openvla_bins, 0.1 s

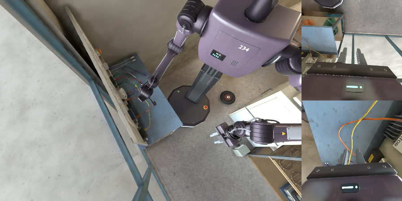R -47 -19 1096, -11 18 98, -71 68 -20, 25. L 360 213 802, -22 43 87, 46 84 -30, 30. Base. Camera 1125, -4 -32 -95

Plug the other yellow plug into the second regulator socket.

126 128 134 129 129 128 58 128 128 128 128 128 128 69 128 128 128
